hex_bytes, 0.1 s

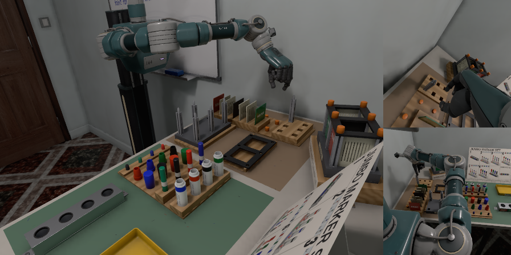R 294 317 888, -1 100 0, 73 1 -69, 15, tips 15 26 124, 15 68 126, 6 44 74, -10 40 66, -21 39 60. Base. Camera 490, -4 46 89, 100 8 0

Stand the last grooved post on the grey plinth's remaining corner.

88689786A800800800D92800800800800800800800800800800800800800800800800800800
